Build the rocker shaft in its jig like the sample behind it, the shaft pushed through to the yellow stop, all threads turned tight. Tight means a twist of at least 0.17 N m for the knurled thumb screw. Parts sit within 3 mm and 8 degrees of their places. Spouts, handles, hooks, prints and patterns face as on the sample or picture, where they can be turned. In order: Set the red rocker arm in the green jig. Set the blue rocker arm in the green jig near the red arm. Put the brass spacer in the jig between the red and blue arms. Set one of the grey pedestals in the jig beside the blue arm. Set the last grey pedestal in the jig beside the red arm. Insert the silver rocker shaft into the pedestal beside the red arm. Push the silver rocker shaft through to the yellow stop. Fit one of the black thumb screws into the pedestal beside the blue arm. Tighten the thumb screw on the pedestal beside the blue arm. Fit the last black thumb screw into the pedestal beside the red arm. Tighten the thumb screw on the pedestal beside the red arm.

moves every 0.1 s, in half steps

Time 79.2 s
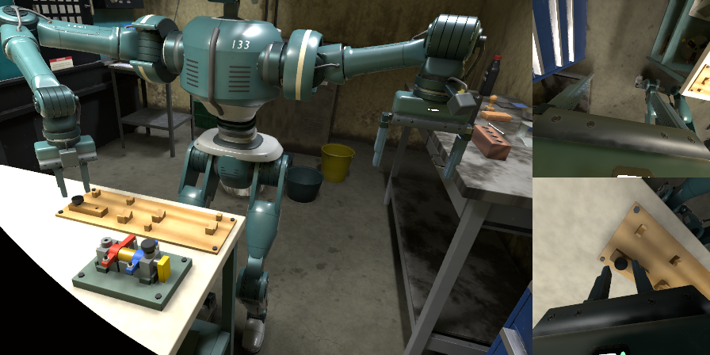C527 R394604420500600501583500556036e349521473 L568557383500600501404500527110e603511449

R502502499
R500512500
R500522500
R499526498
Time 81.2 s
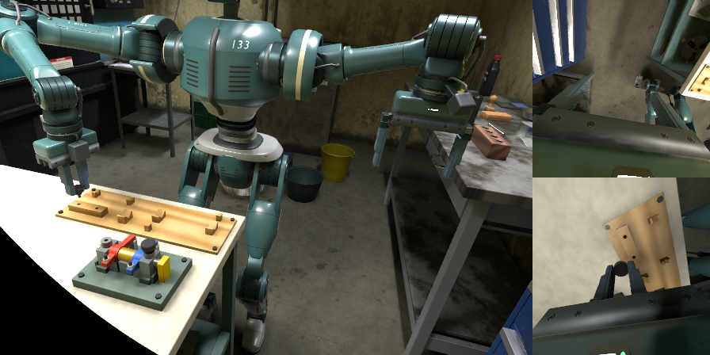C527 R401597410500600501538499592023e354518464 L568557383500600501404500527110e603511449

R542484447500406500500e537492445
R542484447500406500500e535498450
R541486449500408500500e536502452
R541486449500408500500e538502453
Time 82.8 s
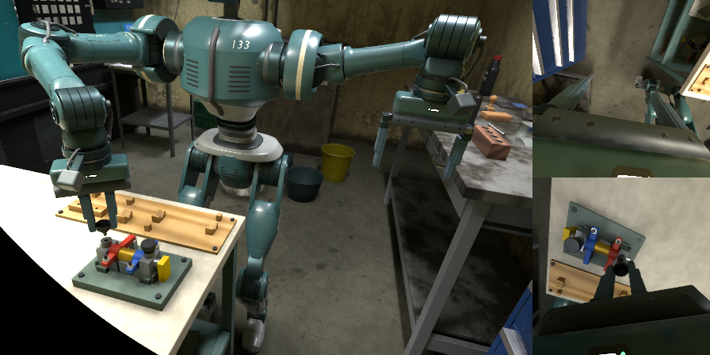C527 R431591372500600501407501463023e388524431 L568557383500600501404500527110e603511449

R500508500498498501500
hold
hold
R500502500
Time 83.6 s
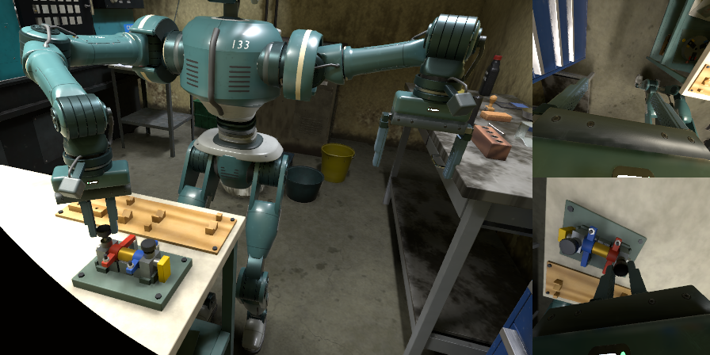C527 R431594372500600501407500463023e388526431 L568557383500600501404500527110e603511449

R500512500500508500500e504496498
R500506500500550500500
R500502500498594501500
R500502500500616500500
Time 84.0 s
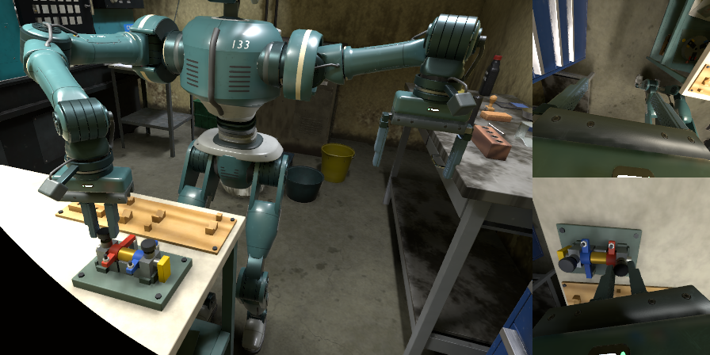C527 R431595372500600501400500507023e389525431 L568557383500600501404500527110e603511449

R500500500500620500500
R500500500501622502500
R500502500501622502500
R500502500500622500500e504486500
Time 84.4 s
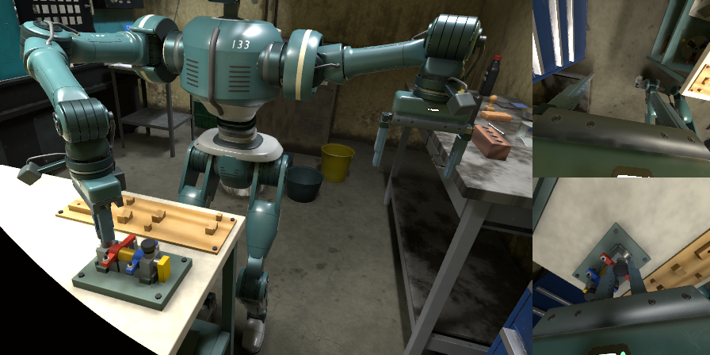C527 R431595372500600501443499582023e389524431 L568557383500600501404500527110e603511449

R500502500500622500500
R500500500500622500500
R500502500500622500500
R500502500500620500500
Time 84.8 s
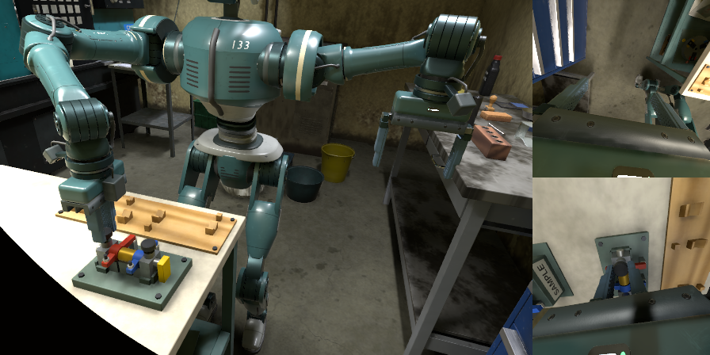C527 R431595372500600500527500596023e390521431 L568557383500600501404500527110e603512449

R500500500500622500500
R500500500500622500500e508484499
R500502500500622500500
R500502500500622500500
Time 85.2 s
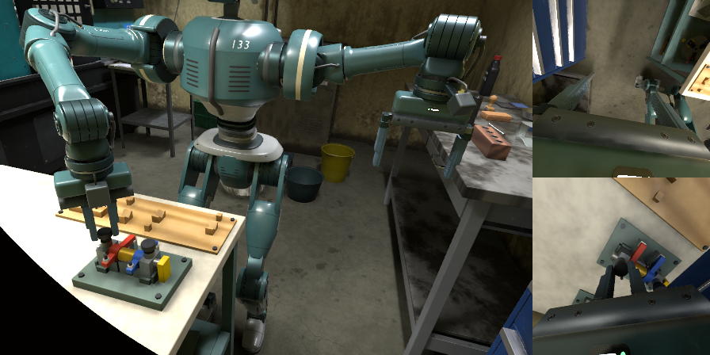C527 R431595372500600501592500540023e391518431 L568557383500600501404500527110e603511449

R500502500500622500500
R500502500500622500500
R500502500500620500500e511482500
R500502500500620500500
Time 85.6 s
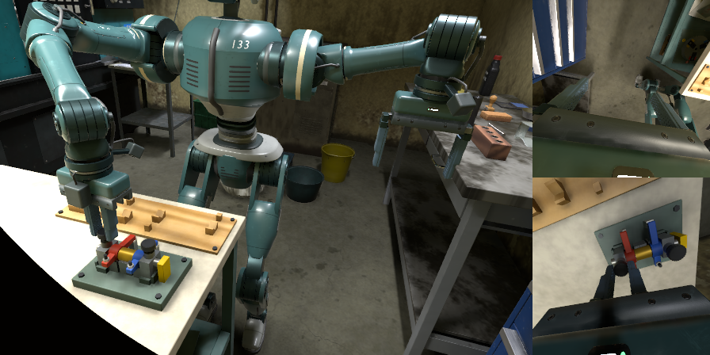C527 R431595372500600501589501454023e393516430 L568557383500600501404500527110e603511449

R500502500500622500500
R500502500500622500500
R500502500500622500500
R500502500500622500500
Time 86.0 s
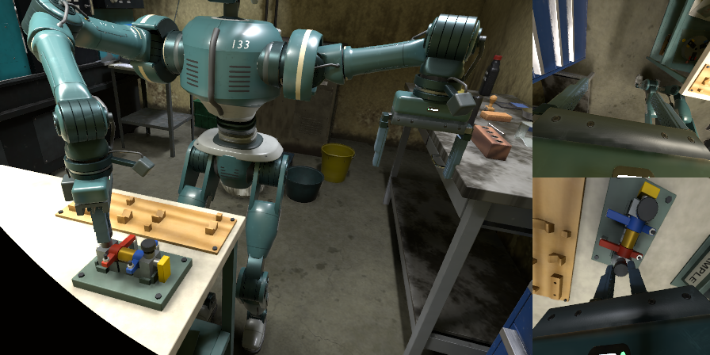C527 R431595372500600501521501402023e395512430 L568557383500600501404500527110e603511449

R500502500500622500500e504494500
R500502500498622501500
R500502500500614500500
R500500500500572500500
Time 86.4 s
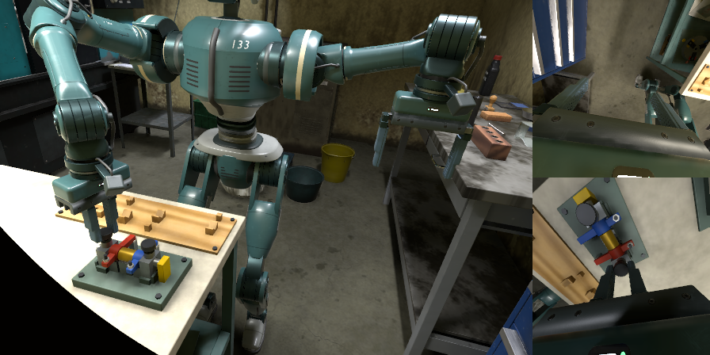C527 R431595372500600501442501419023e397510431 L568557383500600501404500527110e603511449

R500500500500528500500
hold
hold
R500502500501500502510
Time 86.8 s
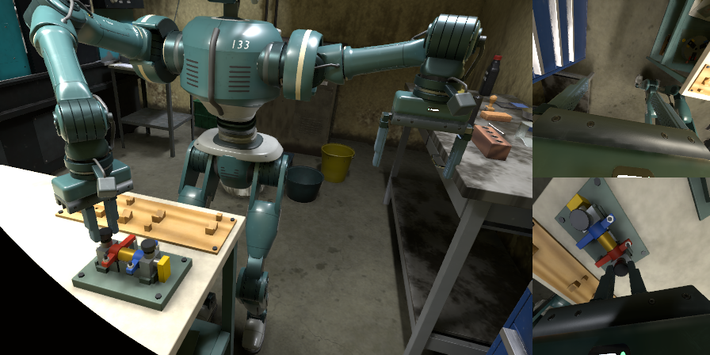C527 R431595372500600501438501422024e397510431 L568557383500600501404500527110e603511449

hold
hold
hold
R500498500499490498500
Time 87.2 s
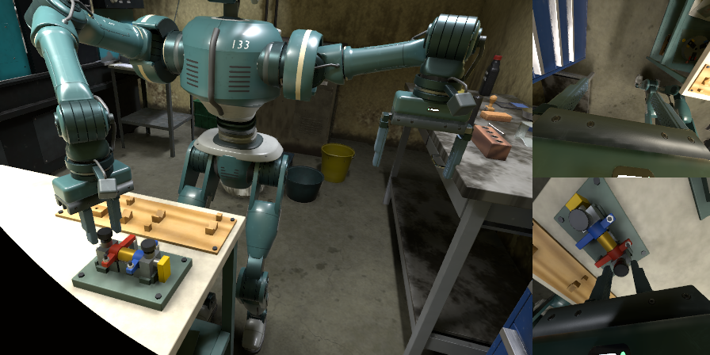C527 R431595372499600501438501421033e398510430 L568557383500600501404500527110e603511449

R500498500499450498500
R500500500500406500500
R500502500500382500500
R501500497500378500500
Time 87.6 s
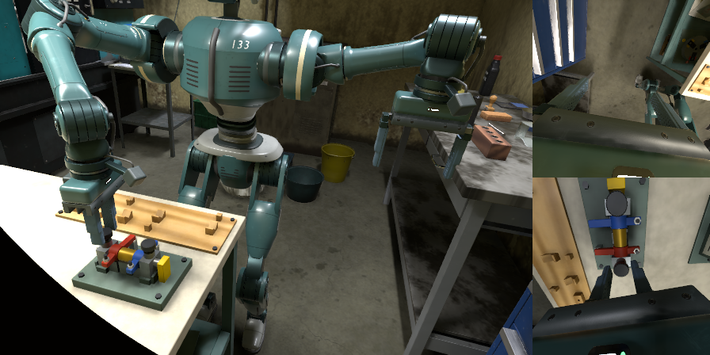C527 R431595372500600501501501400033e395512430 L568557383500600501404500527110e603511449

R500500500500378500500
R500498500500378500500
R500500500500378500500
R502500499500378500500
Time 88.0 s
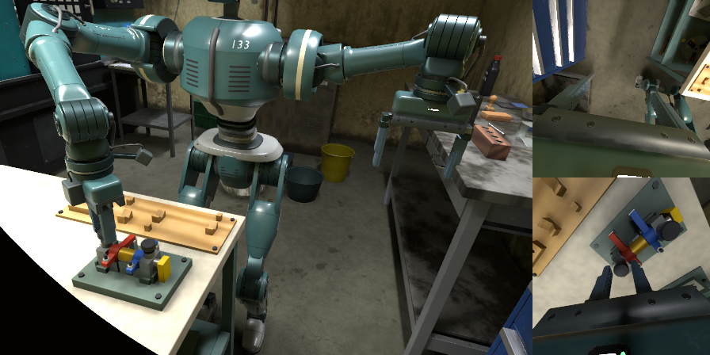C527 R431595372500600501578501438033e393516430 L568557383500600501404500527110e603511449

R500500500500378500500
R500500500500378500500
R500500500500378500500
R500500500500376500500e497508499
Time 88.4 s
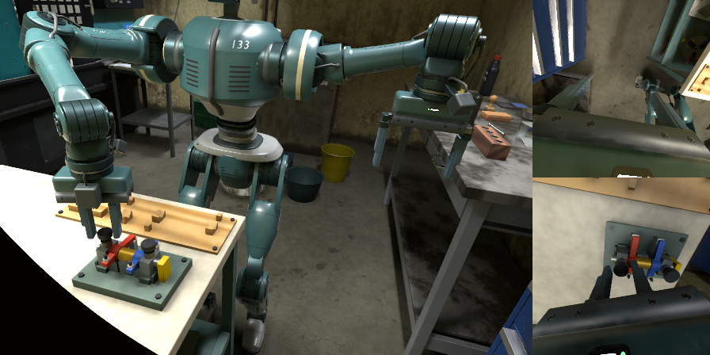C527 R431595372500600501598500522033e391520431 L568557383500600501404500527110e603511449

R500500500502376499500
R500498500500378500500
R500500500500378500500
R500500500500378500500
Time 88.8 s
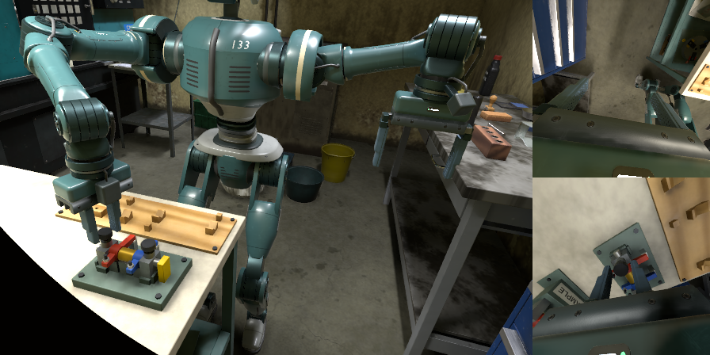C527 R431595372500600501544500590033e390522431 L568557383500600501404500527110e603511449

R500500500500376500500
R500500500500376500500
R500500500502378499500e500504500
R500500500502378499500
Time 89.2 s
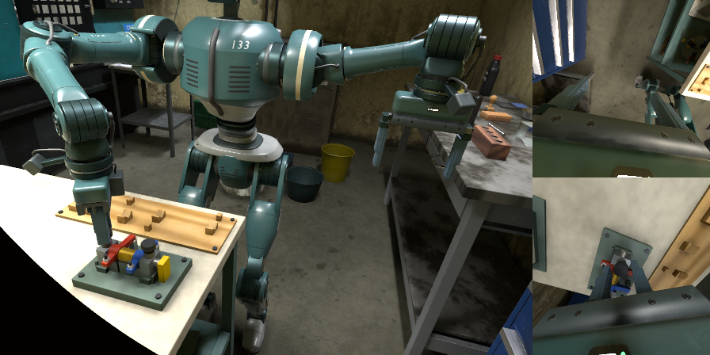C527 R431595372500600501457499590033e389524431 L568557383500600501404500527110e603512449

R502498499500378500500
R500500500500386500480
R500500500500426500500
hold
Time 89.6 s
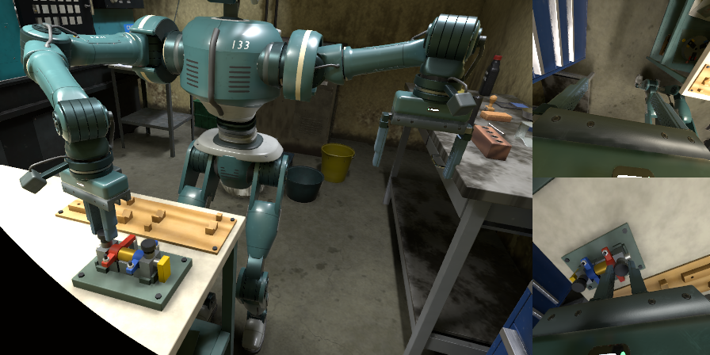C527 R431595372500600501411499545024e389525431 L568557383500600501404500527110e603512449

R500502500500496500500
R500502500500508500500
R500502500500550500500
R500502500500594500500
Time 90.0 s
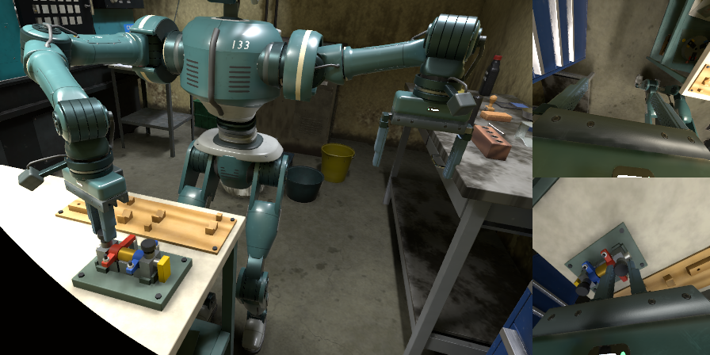C527 R431595372500600501424499565023e389525431 L568557383500600501404500527110e603511449

R500502500500618500500
R500502500500622500500e503486501
R500502500500622500500
R500502500500622500500
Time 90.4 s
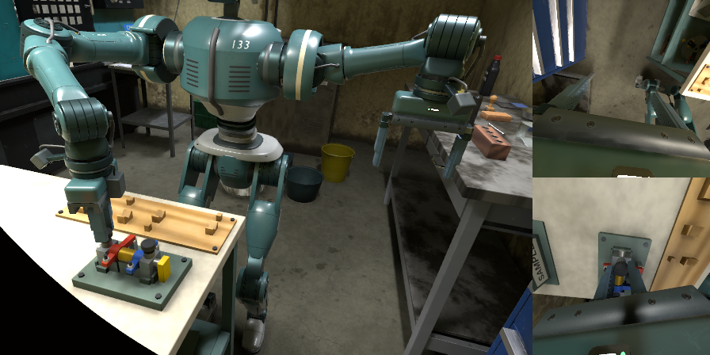C527 R431595372500600501502499600023e389523431 L568557383500600501404500527110e603511449

R500502500500624500500
R500502500500624500500
R500502500500622500500
R500502500500622500500e508482499
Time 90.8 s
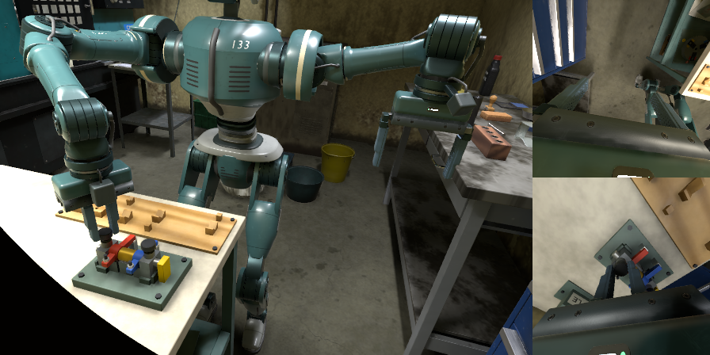C527 R431595372500600501579499561023e390521431 L568557383500600501404500527110e603511449

R500502500500622500500
R500502500500622500500
R500502500500624500500
R500502500500624500500
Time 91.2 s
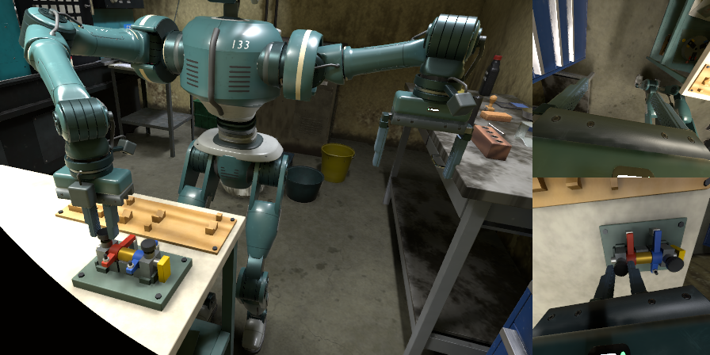C527 R431595372500600501597500476023e391518431 L568557383500600501404500527110e603511449

R500502500500622500500
R500502500500622500500
R500502500500622500500
R500502500500622500500e514480498
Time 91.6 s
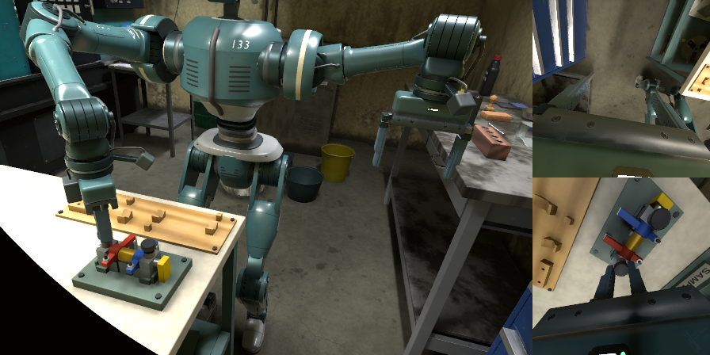C527 R431595372500600501543501410023e393516431 L568557383500600501404500527110e603511449

R500502500500624500500
R500502500500624500500
R500502500500624500500
R500502500500614500500
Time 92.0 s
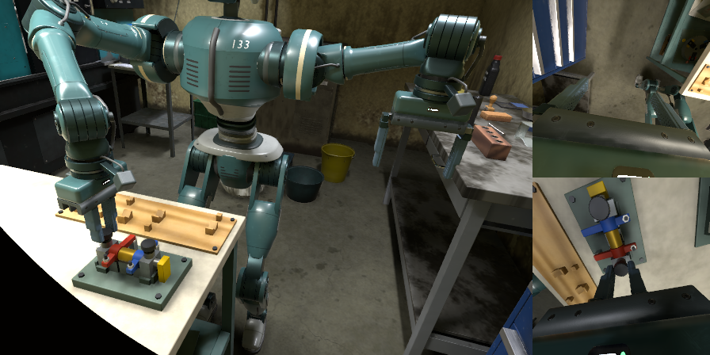C527 R431595372500600501456501410023e396511430 L568557383500600501404500527110e603511449

R500502500500572500500
R500502500500528500500
hold
hold
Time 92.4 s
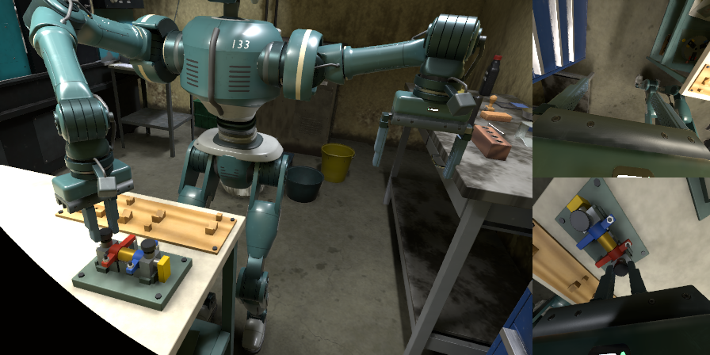C527 R431595372500600501437500422023e397510430 L568557383500600501404500527110e603511449

R500502500500498500510
hold
hold
hold
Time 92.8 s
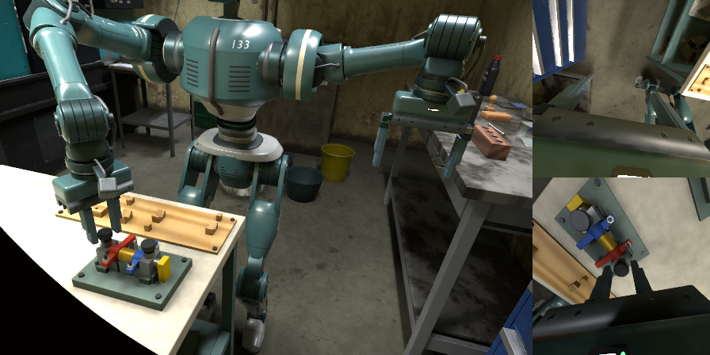C527 R431595372500600501438501422033e397510430 L568557383500600501404500527110e603511449

R500498500500492500500
R500500500500450500500
R500500500500406500500
R500500500500382500500
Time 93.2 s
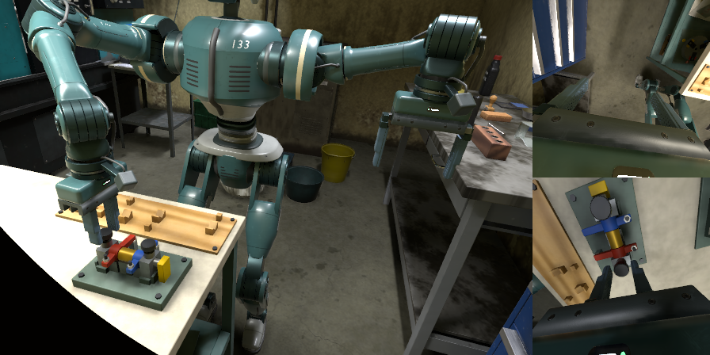C527 R431595372500600501479501402033e395512430 L568557383500600501404500527110e603511449

R500500500500378500500
R500500500500378500500
R499500498500378500500
R500500500500376500500
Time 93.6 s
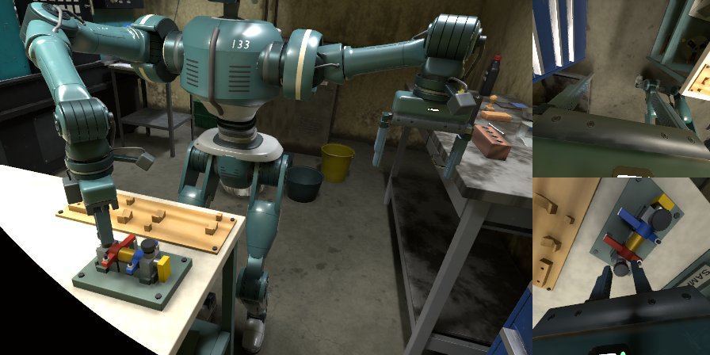C527 R431595372500600501563501422033e393516430 L568557383500600501404500527110e603511449

R500500500500378500500e496510500
R500500500500378500500
R500500500500378500500
R500500500500378500500
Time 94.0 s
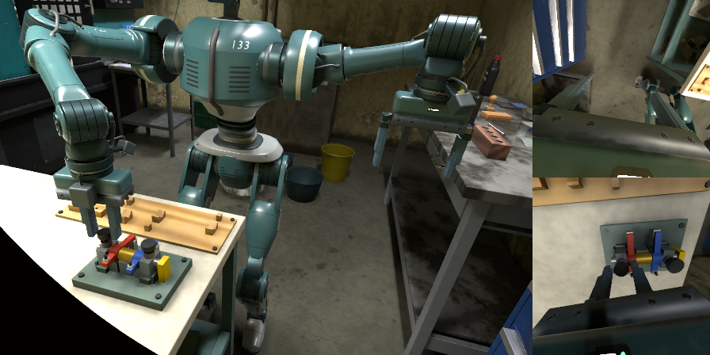C527 R431595372500600501600500500033e391519431 L568557383500600501404500527110e603512449

R500500500500376500500
R500500500500376500500
R500500500500378500500
R500500500500378500500e497508499
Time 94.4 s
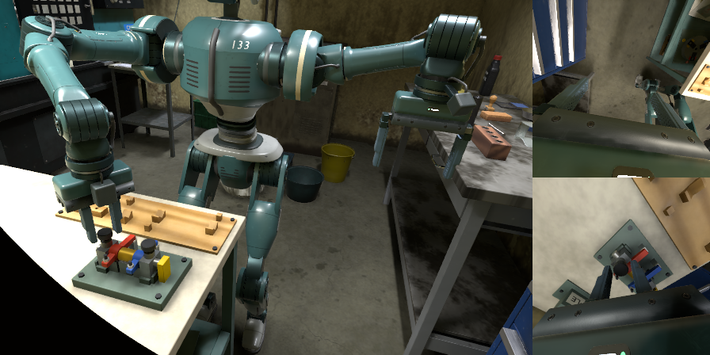C527 R431595372500600501562500578033e390522431 L568557383500600501404500527110e602512449

R500500500500378500500
R500500500502378499500
R500502500502378499500
R500500500500378500500
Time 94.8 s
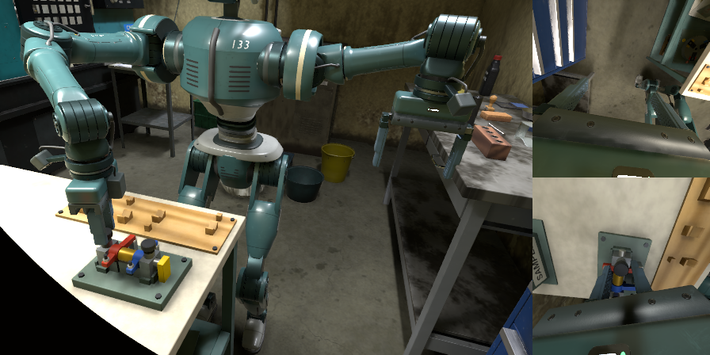C527 R431595372500600501479499598033e389524431 L568557383500600501404500527110e603511449

R500500500500378500500
R500500500500376500500e500502500
R500500500500384500480
R502500499500426500500
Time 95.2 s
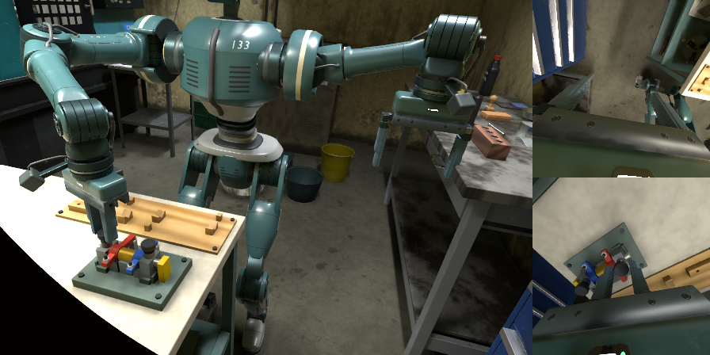C527 R431595372500600501413499549025e389525431 L568557383500600501404500527110e603512449

R500500500
hold
R500502500500508500500
R500502500500550500500
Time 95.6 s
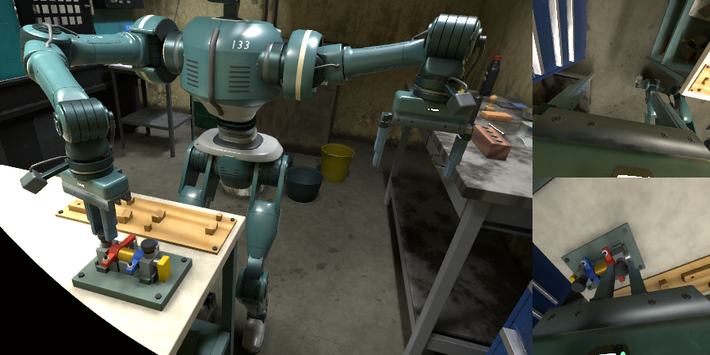C527 R431595372500600501413499550024e389525431 L568557383500600501404500527110e603511449

R500502500500594500500
R500502500500618500500
R500502500500622500500
R500502500500624500500e503488501
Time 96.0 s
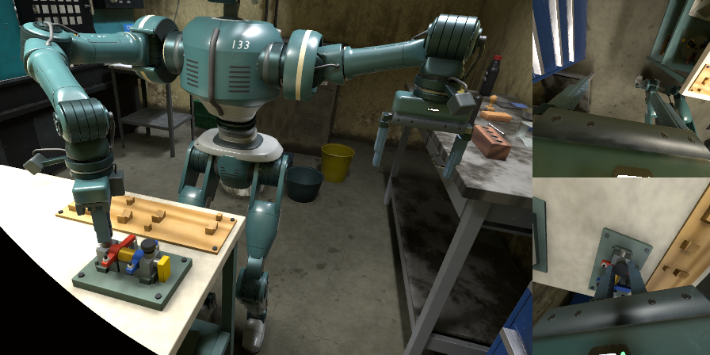C527 R431595372500600501480499598024e389524431 L568557383500600501404500527110e603511449

R500502500500624500500
R500502500500622500500
R500502500500622500500
R500502500500622500500
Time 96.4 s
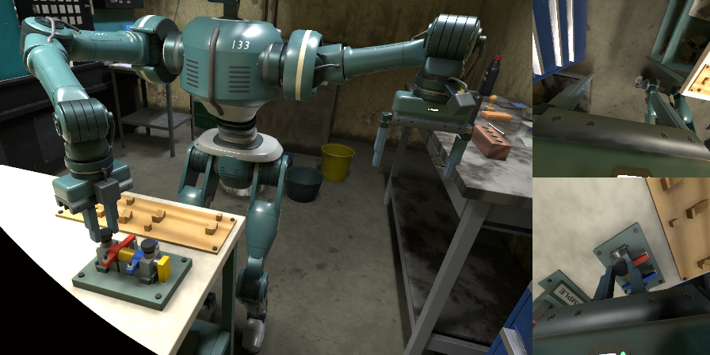C527 R431595372500600501564499577024e390522431 L568557383500600501404500527110e603512449

R500502500500622500500e506484499
R500502500500624500500
R500502500500624500500
R500502500500622500500
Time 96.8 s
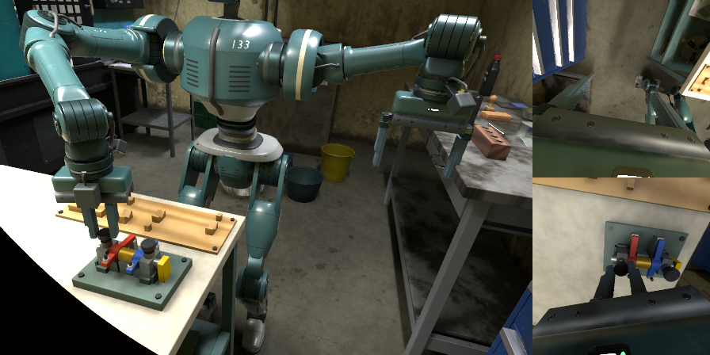C527 R431595372500600501600500498024e391519431 L568557383500600501404500527110e603511449

R500502500500622500500
R500502500500622500500
R500502500500624500500
R500502500501622502500e513480501
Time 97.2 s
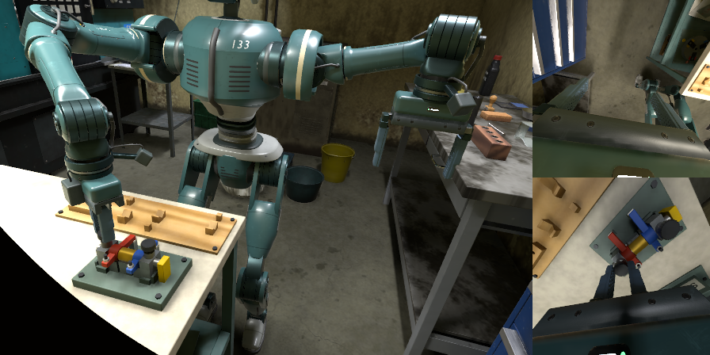C527 R431595372500600501561501421024e392517431 L568557383500600501404500527110e603511449

R500502500500622500500
R500502500500622500500
R500502500500622500500
R500502500501622502500
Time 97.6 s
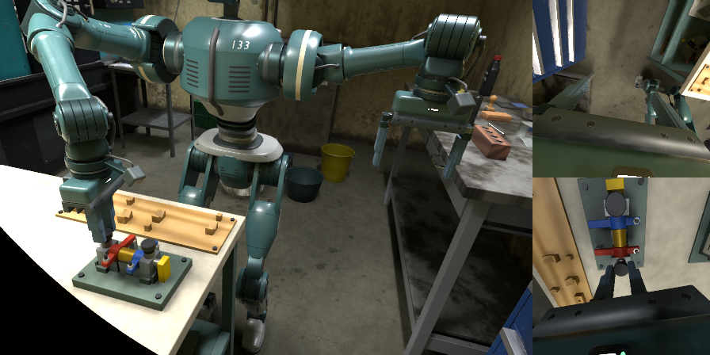C527 R431595372500600501478501403024e395513431 L568557383500600501404500527110e602512449

R500502500501616502500
R500502500500574500500
R500502500500528500500
hold
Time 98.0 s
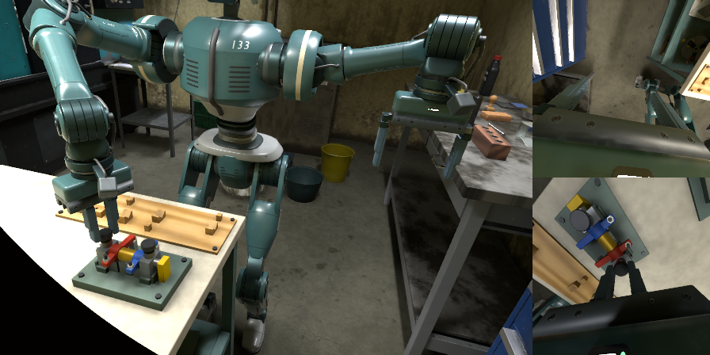C527 R431595372500600501438501422024e396511430 L568557383500600501404500527110e603512449

hold
R500502500500500500510
hold
hold
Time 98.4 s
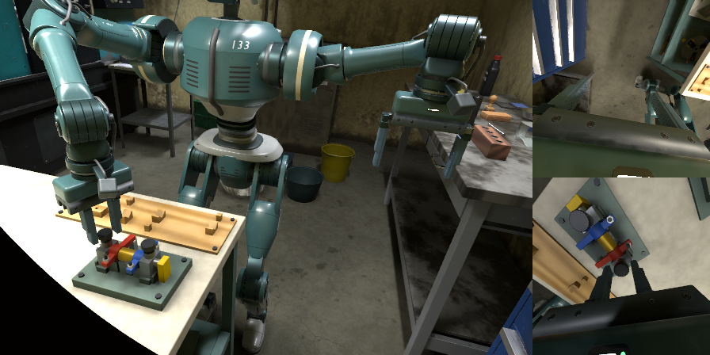C527 R431596372500600501438501422034e396511430 L568557383500600501404500527110e603512449

hold
R500498500500492500500
R500500500500452500500
R500500500500410500500
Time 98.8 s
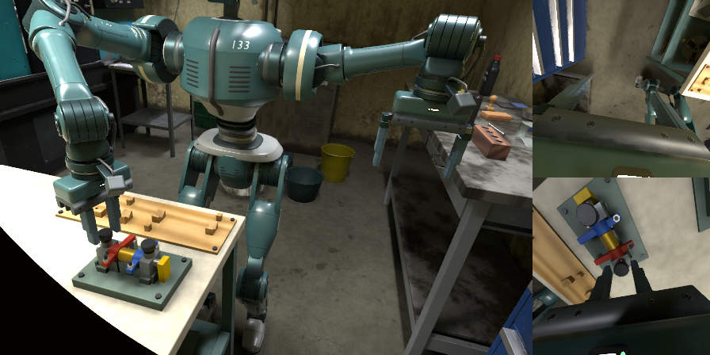C527 R431595372500600501457501410034e396512430 L568557383500600501404500527110e603512449

R500500500500388500500
R500500500500384500500
R500500500500384500500
R500500500500384500500e494508501
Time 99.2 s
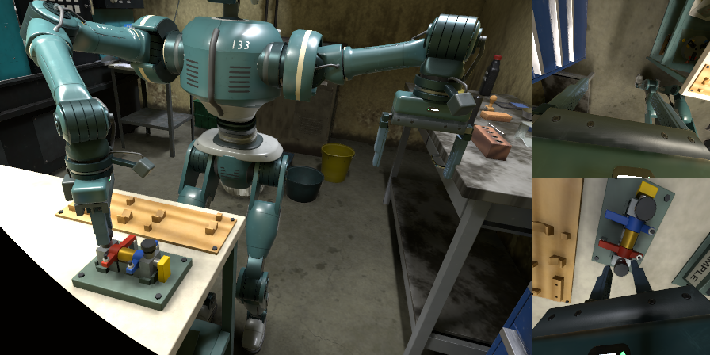C527 R431595372500600501538501408034e393515431 L568557383500600501404500527110e603512449

R500500500500384500500
R500500500500384500500
R500500500500384500500
R500500500500384500500
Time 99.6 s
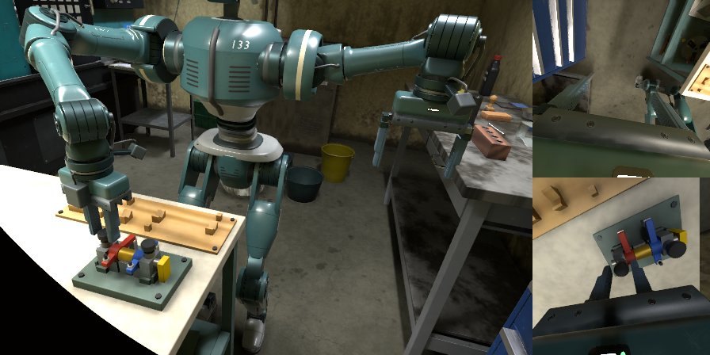C527 R431595372500600501595500468034e392518431 L568557383500600501404500527110e603511449

R500500500500384500500
R500500500500384500500
R500500500500384500500
R500500500500384500500
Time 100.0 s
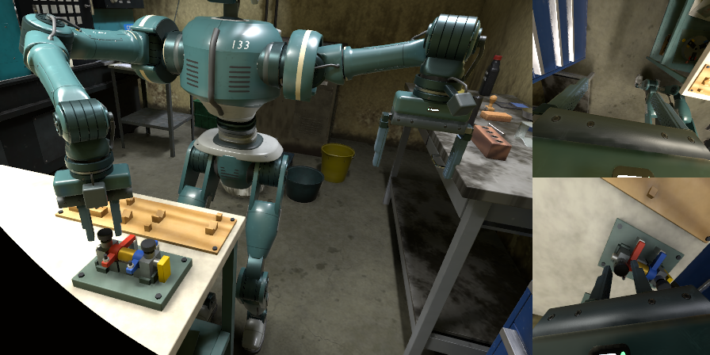C527 R431595372500600501587500550034e390521431 L568557383500600501404500527110e603512449

R500500500500384500500
R500502500500384500500e498504501
R500500500500384500500
R500500500500384500500
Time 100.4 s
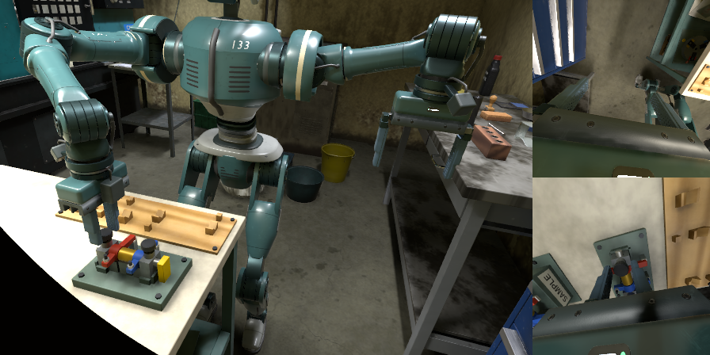C527 R431595372500600501520499598034e390522431 L568557383500600501404500527110e603512449

R500500500500384500500
R500500500500384500500
R502500499500384500500
R500500500500384500500
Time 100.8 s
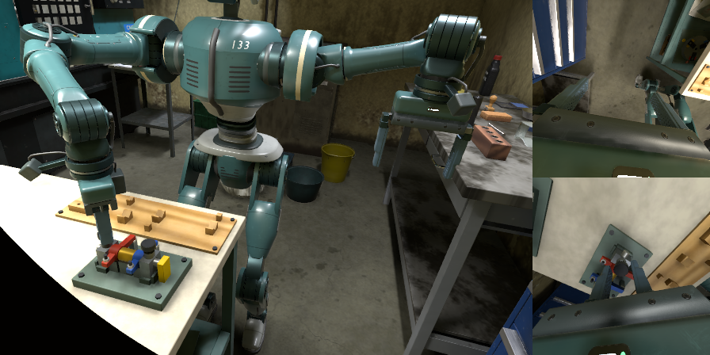C527 R431595372500600501440500580034e389525431 L568557383500600501404500527110e603512449

R500500500500384500500
R500500500500392500480
R500500500500430500500
hold
